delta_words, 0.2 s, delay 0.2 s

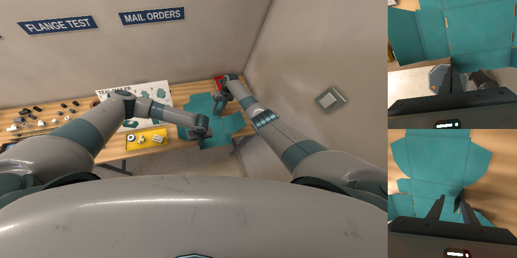R 169 785 544, -16 97 -16, 97 18 16, 48. L 34 785 297, 0 100 0, 98 0 19, 2. Base. Head 1 63. Camera 832, 0 89 45, 100 0 0

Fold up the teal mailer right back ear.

R right 36 down 2 away 15 tipnear 5 ccw 2 tipright 13 close 3 L right 0 tipaway 0 close 2 B500500500
